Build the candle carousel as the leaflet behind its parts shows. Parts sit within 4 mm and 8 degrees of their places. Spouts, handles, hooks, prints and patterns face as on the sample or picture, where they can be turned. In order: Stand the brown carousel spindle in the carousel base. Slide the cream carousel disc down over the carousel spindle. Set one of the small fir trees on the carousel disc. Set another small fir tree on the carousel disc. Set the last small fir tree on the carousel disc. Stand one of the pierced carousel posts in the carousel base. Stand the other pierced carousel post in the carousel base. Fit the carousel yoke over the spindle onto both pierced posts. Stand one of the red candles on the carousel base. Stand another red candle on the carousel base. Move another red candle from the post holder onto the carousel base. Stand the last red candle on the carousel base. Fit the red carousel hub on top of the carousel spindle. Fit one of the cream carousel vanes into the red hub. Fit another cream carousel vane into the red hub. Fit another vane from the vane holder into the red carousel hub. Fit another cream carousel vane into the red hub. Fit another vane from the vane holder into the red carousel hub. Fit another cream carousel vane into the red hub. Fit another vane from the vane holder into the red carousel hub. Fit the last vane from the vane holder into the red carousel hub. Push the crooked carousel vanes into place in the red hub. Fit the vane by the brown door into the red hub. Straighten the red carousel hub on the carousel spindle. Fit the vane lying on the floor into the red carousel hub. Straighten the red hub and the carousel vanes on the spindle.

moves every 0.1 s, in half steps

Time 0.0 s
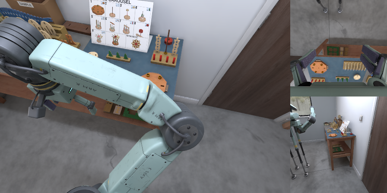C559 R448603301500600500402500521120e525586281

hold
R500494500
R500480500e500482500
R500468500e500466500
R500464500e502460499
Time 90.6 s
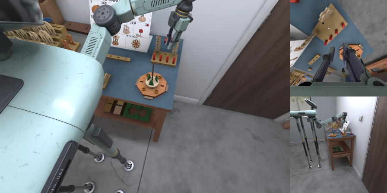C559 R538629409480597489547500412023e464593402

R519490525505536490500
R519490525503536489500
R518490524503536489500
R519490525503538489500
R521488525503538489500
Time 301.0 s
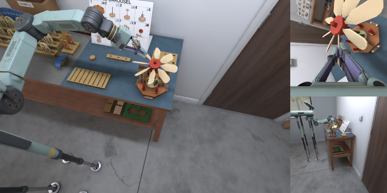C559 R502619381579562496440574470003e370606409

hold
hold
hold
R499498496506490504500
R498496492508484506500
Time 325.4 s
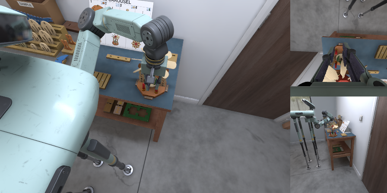C559 R512623337500600500402500520023e450593395

R500510500
R501506502
R499502504
R499496504
R501494504
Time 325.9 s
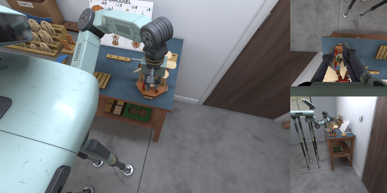C559 R512624338500600500402500520023e449593395

R503494503
R503496503
R503496503
R501496504
R501496504
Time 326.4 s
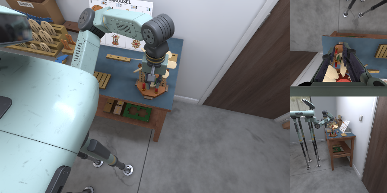C559 R513622339500600500402500520023e449593395

R501498504
hold
hold
R499500498
R498500494
hold
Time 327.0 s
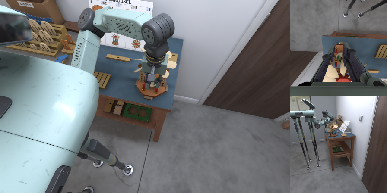C559 R513622339500600500402500520023e449593395

hold
hold
R500504500
R497508499
R498508501
R499502504
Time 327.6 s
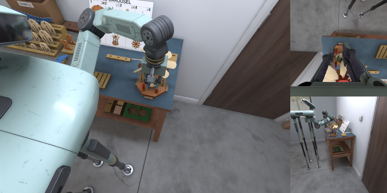C559 R512623338500600500402500520023e449593395

R501496504
R503494503
R503494503
R501496504
R501496504
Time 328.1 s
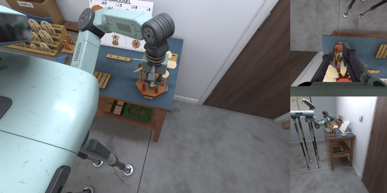C559 R513622339500600500402500520023e449593395

R501496504
hold
hold
hold
R499494492
